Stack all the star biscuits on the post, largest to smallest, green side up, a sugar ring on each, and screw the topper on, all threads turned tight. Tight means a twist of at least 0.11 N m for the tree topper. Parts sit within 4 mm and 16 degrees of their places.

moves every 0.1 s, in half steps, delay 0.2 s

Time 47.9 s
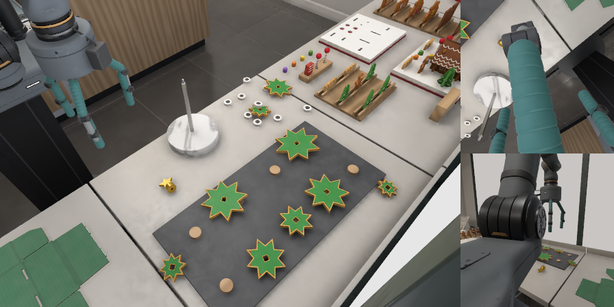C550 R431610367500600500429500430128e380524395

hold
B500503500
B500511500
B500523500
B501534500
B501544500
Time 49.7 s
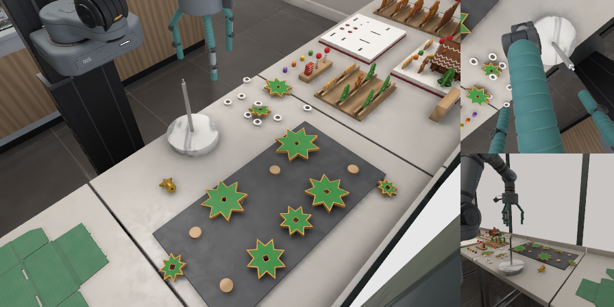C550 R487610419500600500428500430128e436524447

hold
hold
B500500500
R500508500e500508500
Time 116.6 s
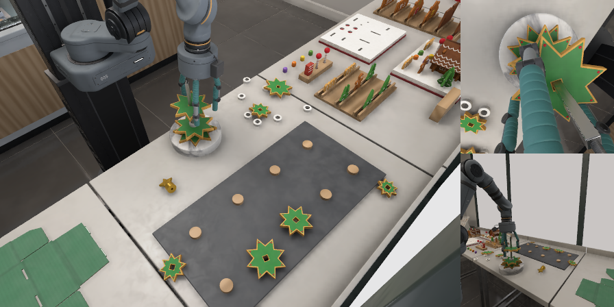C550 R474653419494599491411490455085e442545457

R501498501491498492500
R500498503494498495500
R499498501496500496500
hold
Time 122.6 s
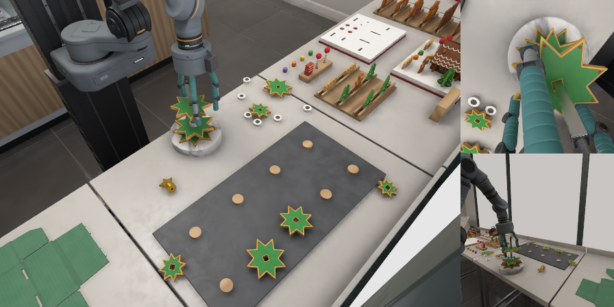C550 R475653419505599484412497453083e437543461

hold
hold
R501498499
R501494499
R499490499500500503500
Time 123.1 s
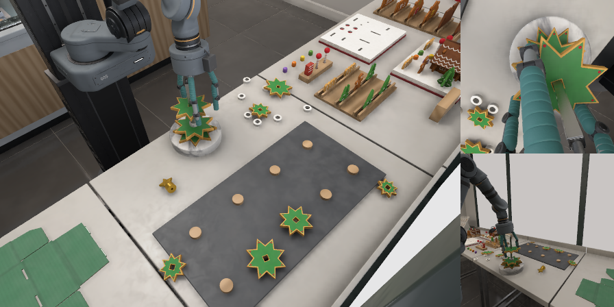C550 R475653419506599484412498453083e437543461

R500488500
R500488500
R500488500
R500488500
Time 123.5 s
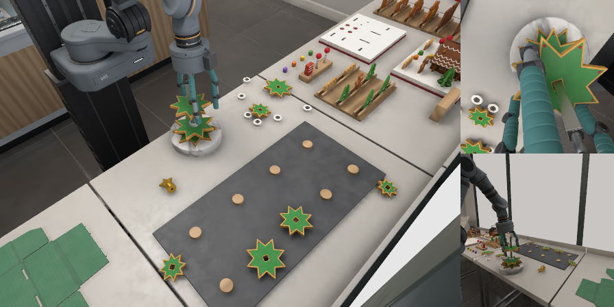C550 R475651419505599484411497454083e436542462

R500490500
R500490500
R500490500
R500488500
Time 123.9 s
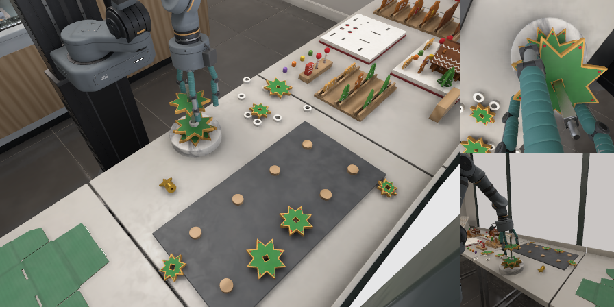C550 R475649419505599484412497453083e435542463

R500488500
R500488500
R500490500
R500490500
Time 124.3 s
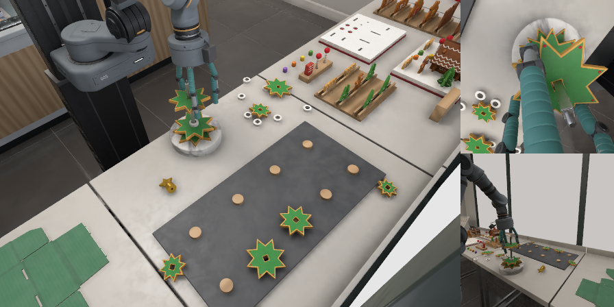C550 R475646419505599484412497453083e434542463

R500488500
R500488500
R500488500
R501490499
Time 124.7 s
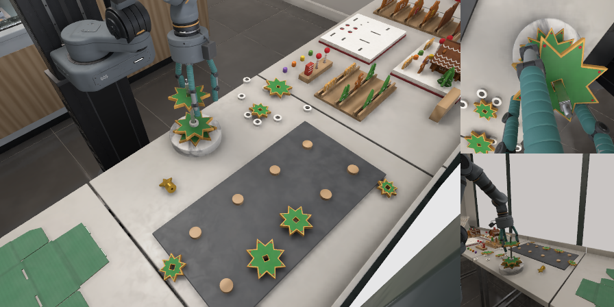C550 R475644419505599484412497454083e433541464

R500490500
R500488500
R500488500
R500488500
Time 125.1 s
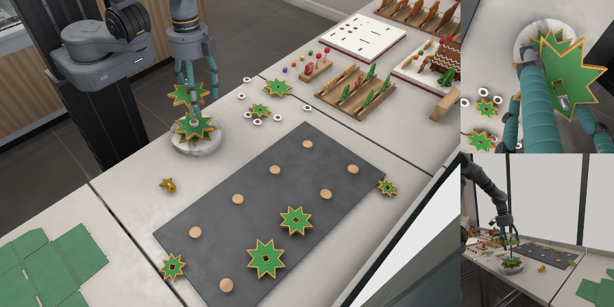C550 R475641419505599484412497454083e432541465

R501488499
R500490500
R500490500
hold
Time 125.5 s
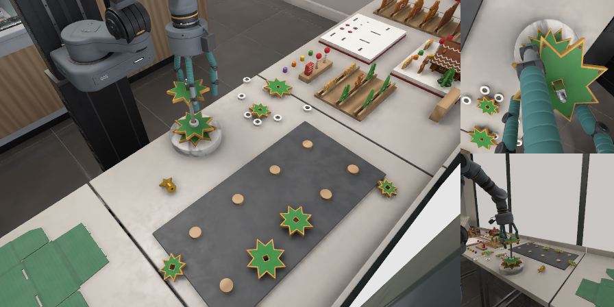C550 R475639419505599484412497454083e431541465

hold
hold
R500488500500502500500
R501476499500504500500
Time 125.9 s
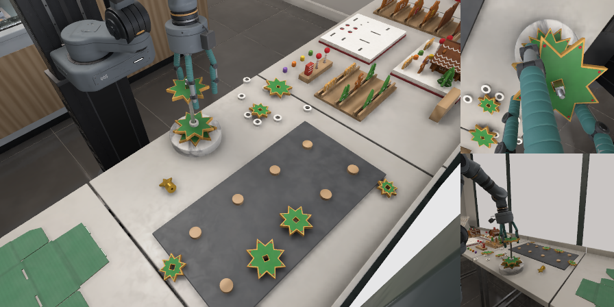C550 R475638419505599484412497453083e430541466

R500470497500506500500
R501470499500502500500
R499480501500492500500
R499494504500482500500
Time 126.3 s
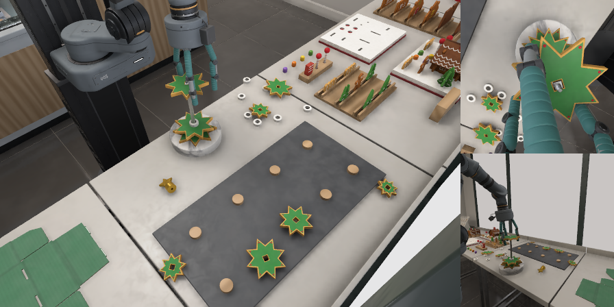C550 R475632419505599484410497456083e429540467

R497500506500472500500
R499500507500466500500
R496500507500464500500
R496500507500464500500
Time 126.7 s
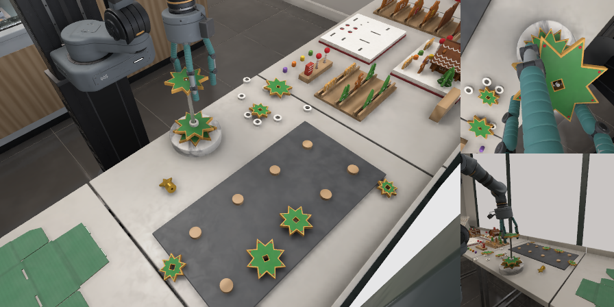C550 R475631419507599484417497445083e427540467

R495500506500466500500
R496500504500468500500
R496500504501474501500
R497500503501482501500
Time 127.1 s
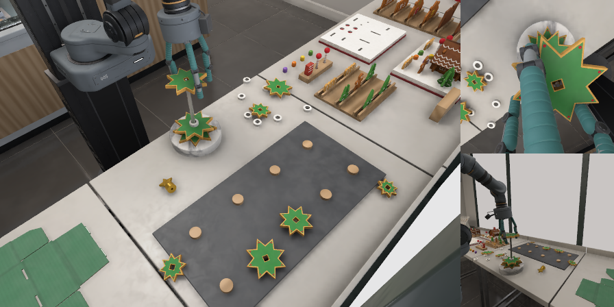C550 R474631421511598486435496424083e423540468

R499500501500492500500
hold
hold
hold
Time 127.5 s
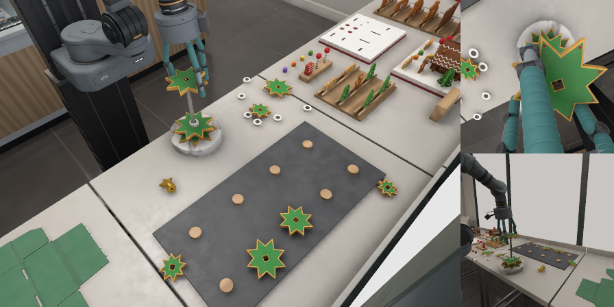C550 R473631421512599488447497415083e422540467

R500502503
hold
R500502503
R500502500
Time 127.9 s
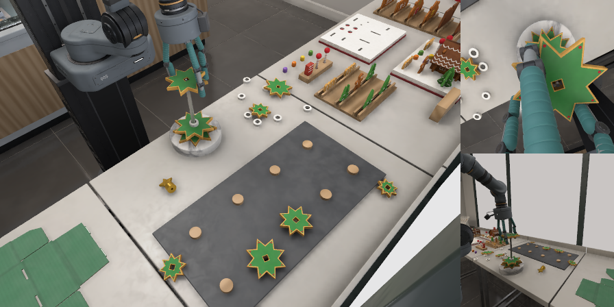C550 R473631422512599488447496416083e422540467

hold
hold
R500500500
hold
hold
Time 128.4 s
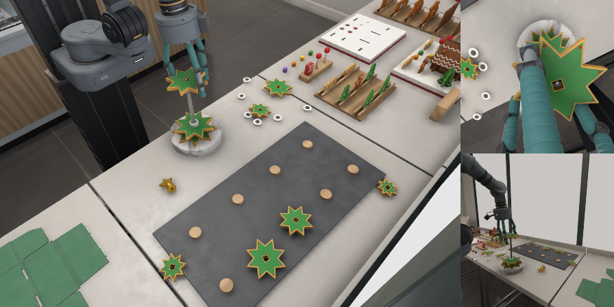C550 R473632422512599488446496416083e422540467

R499502499
hold
hold
R500500500500500500510
R500500500500500500506
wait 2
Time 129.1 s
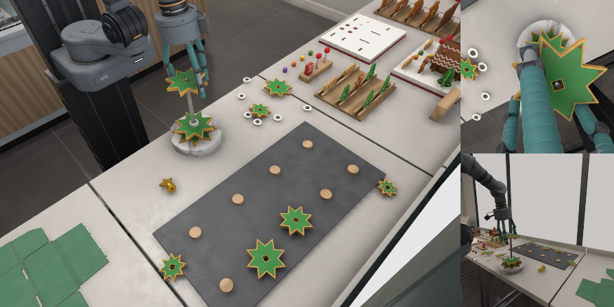C550 R473632422512599488447496416086e422540467

R501498501500500500513
R504498504
R503496506503500503500
R500492506506500505500
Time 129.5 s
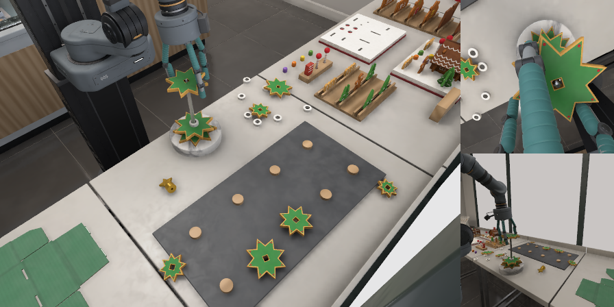C550 R473632422512599488446497416091e422540467

R497488503509500508500
R496486502510500510500
R497482503512500511500
R497476503509500511500
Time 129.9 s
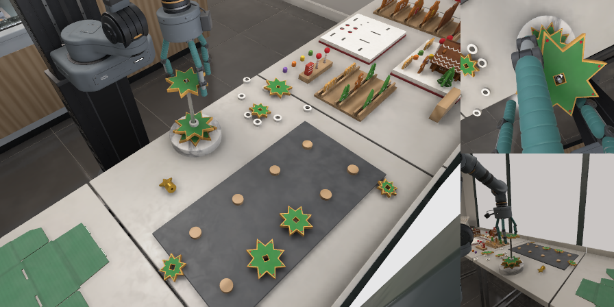C550 R473630423509599492447498415103e424540465

R499474501506500508500
R500476500504500504500
R500482500
R500492500501500501500
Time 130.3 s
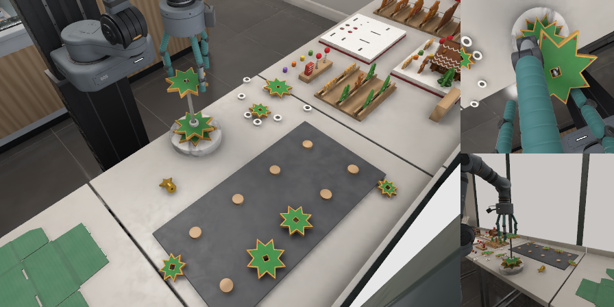C550 R473624424501600499447499415103e427540461

hold
hold
hold
R499500499507502501500
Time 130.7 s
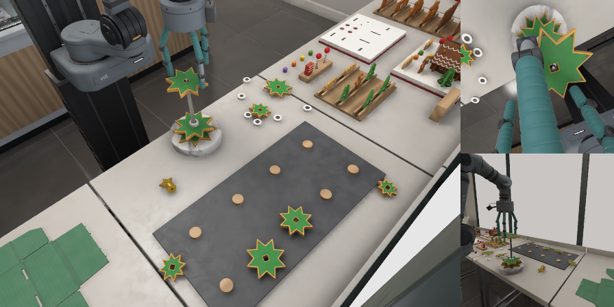C550 R473622424500600500447500415103e427540460

R500500497511502502500
R500502494509500503500
R497504494
hold
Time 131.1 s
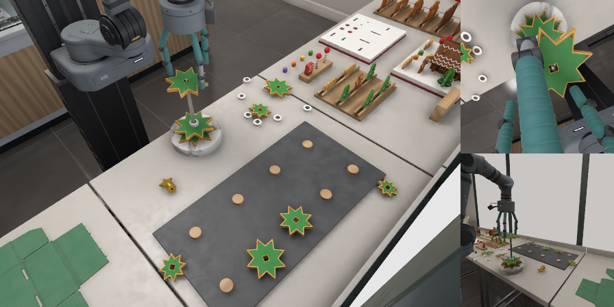C550 R473622423499600504446503416103e429541457

hold
hold
R500500500500500500482
R500500500
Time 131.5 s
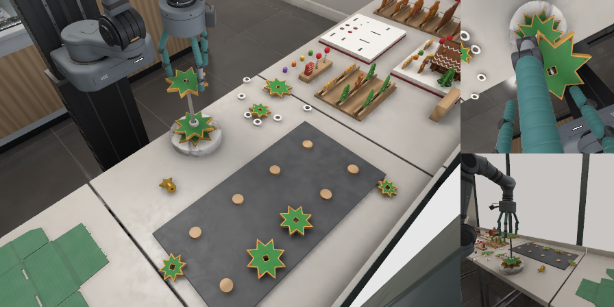C550 R472623422498600506446504416103e429541456

hold
hold
hold
hold
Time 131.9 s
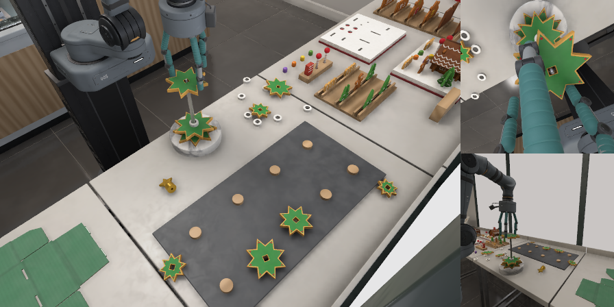C550 R472623423498600506446504416088e429541456

hold
R501496499
R501494499496504499500
R500496500490508496500
R501496501490516496500
R504498498496526499500
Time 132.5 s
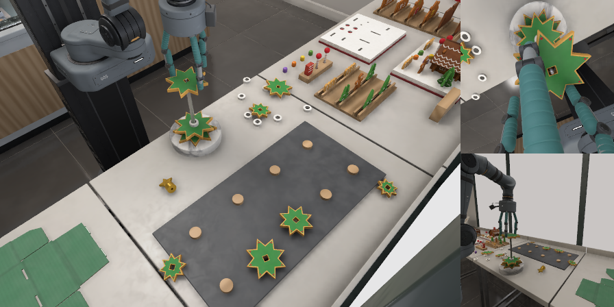C550 R472622422499600503445502417087e428540458

R507500496499532501500
R507500493499536501500
R505500494500536500500
R503500494500536500500
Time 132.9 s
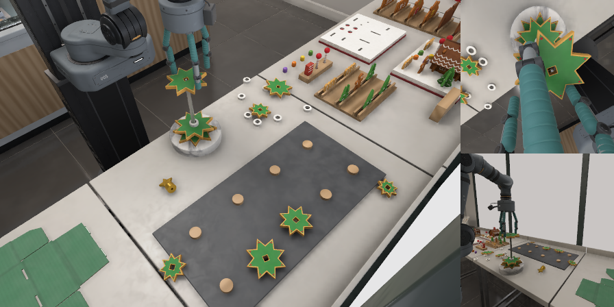C550 R473622422500600500429500430087e429541460

R504500493500534500500
R504500493500530500500
R503500494499522499500
R500500497499514499500
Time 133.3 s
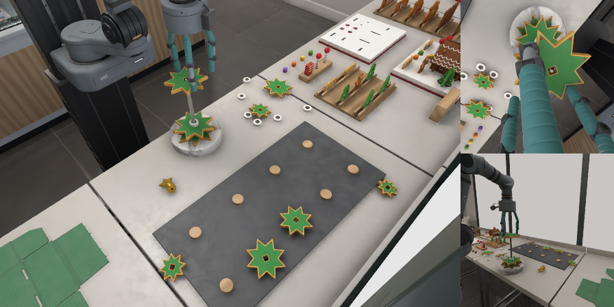C550 R474622420500600500414500449087e430541459

R500498500500508500500
hold
hold
hold
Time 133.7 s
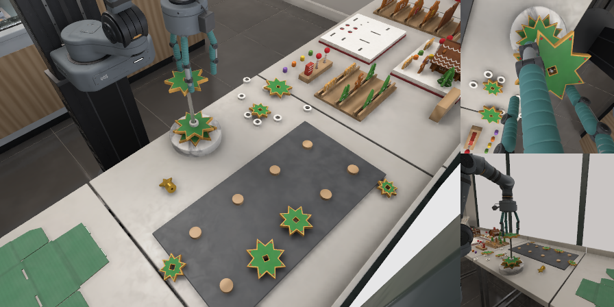C550 R474622420501600500408501461087e431541459

R500502500
R500504500499500504500
R501504501497500506500
R501506501499500504500
R500508500
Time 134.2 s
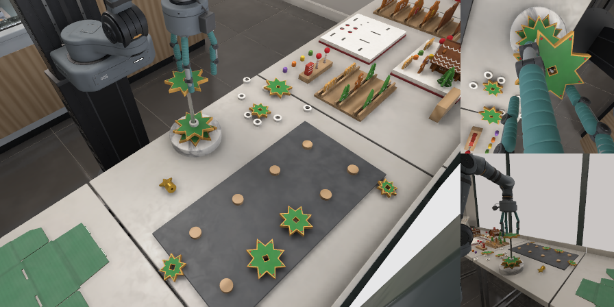C550 R474622420499600499408499461087e431541459

R499510499
R500510500
R500510500
R500512500
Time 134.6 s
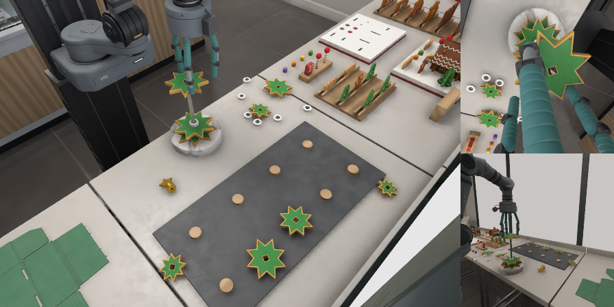C550 R475624420497600499408497461087e433541458

R500510500
hold
hold
R500512500500498500500
